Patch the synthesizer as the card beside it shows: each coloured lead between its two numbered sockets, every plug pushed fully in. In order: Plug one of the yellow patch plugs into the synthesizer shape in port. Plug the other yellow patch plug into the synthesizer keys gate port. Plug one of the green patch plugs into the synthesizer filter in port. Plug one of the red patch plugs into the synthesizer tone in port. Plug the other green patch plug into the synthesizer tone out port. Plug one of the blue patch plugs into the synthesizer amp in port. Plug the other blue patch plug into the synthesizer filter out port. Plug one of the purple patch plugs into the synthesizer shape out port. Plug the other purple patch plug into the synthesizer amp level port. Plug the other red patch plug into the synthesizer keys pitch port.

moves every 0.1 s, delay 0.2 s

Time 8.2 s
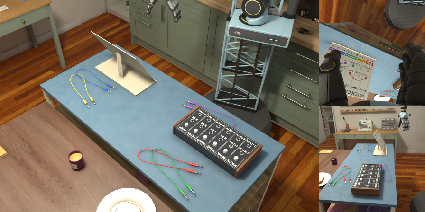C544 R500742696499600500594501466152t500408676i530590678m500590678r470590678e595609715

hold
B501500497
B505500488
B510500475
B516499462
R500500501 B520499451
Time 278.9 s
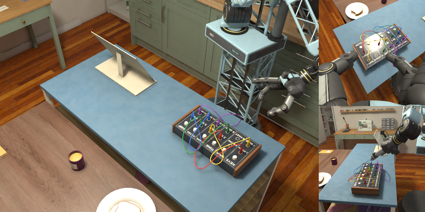C544 R615747514430569484478501598070t500453674i530624657m500546677r470624657e612630602

hold
hold
hold
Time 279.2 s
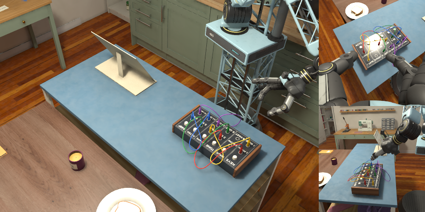C544 R615747514429569484478501598070t500453674i530624657m500546677r470624657e612630602

done
